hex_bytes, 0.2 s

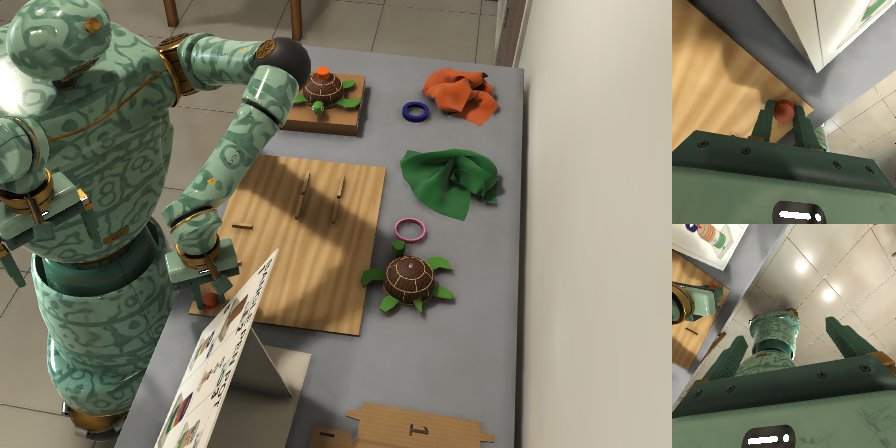R -409 812 677, 0 100 0, -74 0 -68, 110. L -223 1026 757, 0 100 0, -95 0 -32, 27. Base. Camera 1047, 0 74 67, 100 0 0

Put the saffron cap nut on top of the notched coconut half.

8008008008008008000007D77EE779800800800D8B800800800
